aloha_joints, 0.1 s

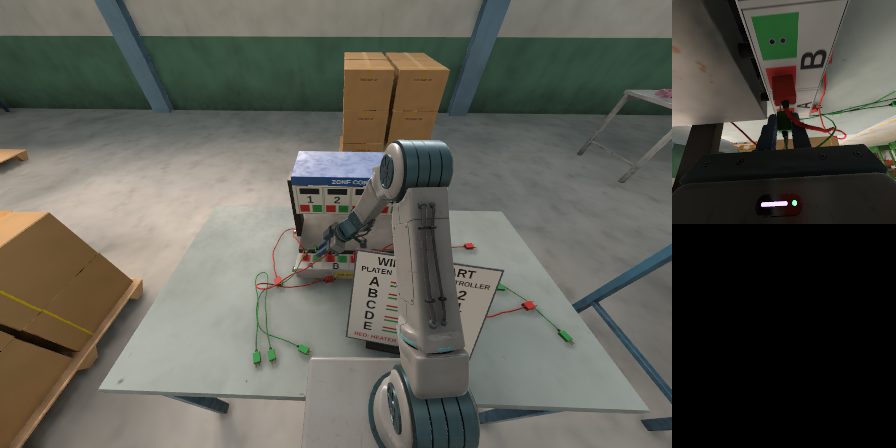R joints -4 41 6 111 64 40 44, 530 219 103, 1 64 -76, -100 1 0, 19. Torso joints 601. Base. Camera 5 151 766, 71 1 -70, 1 -100 0
[-0.076, 0.713, 0.106, 1.943, 1.121, 0.701, 0.772, 0.17, 0.601, 0.000, 0.000, 0.000]

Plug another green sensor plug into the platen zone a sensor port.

[-0.075, 0.713, 0.109, 1.950, 1.126, 0.696, 0.768, 0.00, 0.601, 0.000, 0.000, 0.000]
